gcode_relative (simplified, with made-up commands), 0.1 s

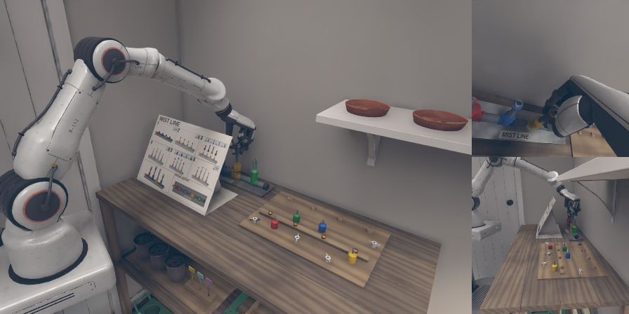R 774 207 153, -1 1 -100, 100 -3 -1, 5, tips 20 52 176, 34 77 178, 9 79 178, -15 60 80, -31 59 73. Base. Camera 110 -726 639, 52 74 -41, 82 -57 2

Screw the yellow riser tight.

G91 G1 X0.1 Y0.4 Z-0.1 A0.0 B-0.1 C-7.1 S0.0
